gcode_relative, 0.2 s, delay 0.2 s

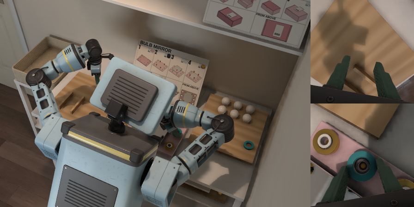R 467 -149 56, 29 -32 -90, -73 -69 1, 49. L 525 337 174, 1 0 -100, -87 -49 -1, 43. Base. Camera -596 -493 1470, 62 27 -74, 42 -91 2

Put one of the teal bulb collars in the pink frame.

T1 G91 G1 X-0.3 Y0.0 Z-2.8 A0.0 B0.0 C0.0 S39.1
